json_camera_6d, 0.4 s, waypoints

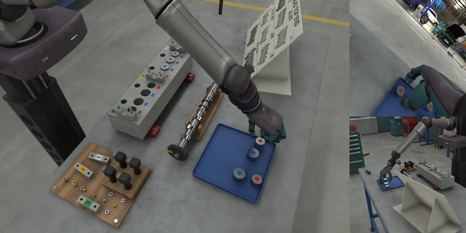R 270 57 776, 5 65 76, 94 23 -26, 43, tips 15 18 124, 24 76 126, 7 75 126, -10 41 65, -22 39 59. Base. Camera 1568, -5 -64 -76
{"arm": {"position": [0.270, 0.057, 0.776], "rotation": [0.342, -0.727, 0.596, 0.938, 0.230, -0.258], "gripper": 0.043, "thumb": [0.015, 0.018, 0.124], "index": [0.024, 0.076, 0.126], "middle": [0.007, 0.075, 0.126], "ring": [-0.010, 0.041, 0.065], "little": [-0.022, 0.039, 0.059]}, "base": [0.000, 0.000, 0.000]}

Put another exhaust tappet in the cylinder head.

{"arm": {"position": [0.271, 0.075, 0.803], "rotation": [0.342, -0.727, 0.595, 0.938, 0.230, -0.258], "gripper": 0.043, "thumb": [0.015, 0.018, 0.124], "index": [0.024, 0.076, 0.126], "middle": [0.007, 0.075, 0.126], "ring": [-0.010, 0.041, 0.065], "little": [-0.021, 0.039, 0.059]}, "base": [0.000, 0.000, 0.000]}
